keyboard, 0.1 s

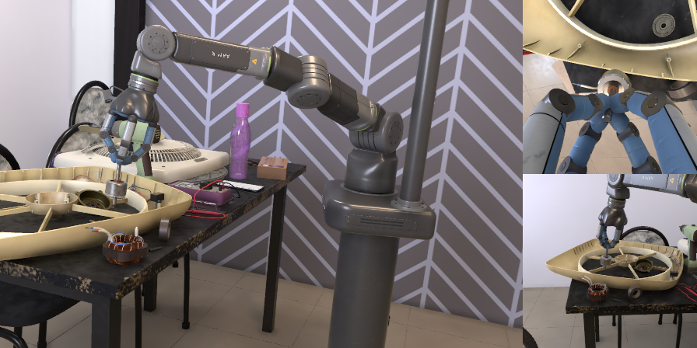R -279 225 1104, -23 97 -12, 95 25 17, 1, tips 0 -10 144, 9 0 144, -1 7 143, -8 0 143. Camera 426, 2 21 98, 100 -8 0

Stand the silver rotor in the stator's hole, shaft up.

> d8 f6 s11 i1 q3 x1
